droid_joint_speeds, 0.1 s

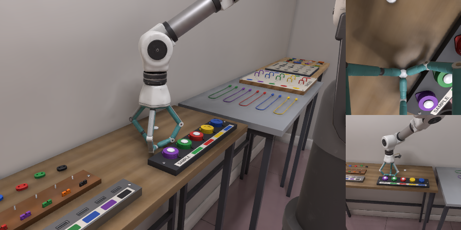R joints 71 47 -113 86 -102 55 47, 449 -237 -17, -3 0 -100, -100 3 3, 13, tips 0 -12 166, 12 7 168, -11 6 167. Torso joints 507. Base. Camera 21 338 374, 51 -78 -35, -82 -56 6

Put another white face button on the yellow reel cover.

[0.00, 0.00, 0.00, 0.00, 0.00, 0.00, 0.00, 1.00, 0.000, 0.000, 0.000, 0.000, 0.000, 0.000, 0.000, 0.000, 0.000, 0.000, 0.000, 0.000, 0.00]
